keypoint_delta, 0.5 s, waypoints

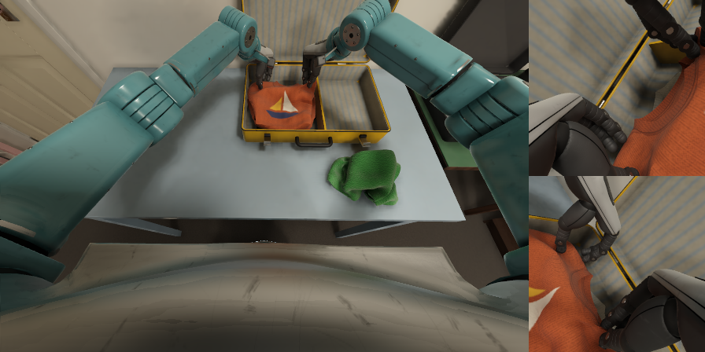R 140 390 505, 0 100 0, -40 0 92, 0, tips 15 37 126, 23 52 126, 4 52 126. L -3 423 548, 0 100 0, -41 0 -91, 31, tips 15 -24 125, 22 -70 126, 4 -69 125. Base. Head 1 66. Camera 472, 0 91 41, 100 0 0

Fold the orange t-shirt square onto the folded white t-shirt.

Rt501516495i498490496m501496498 L499508501502499503499499495t501498499i499501500m500500500 B500500500
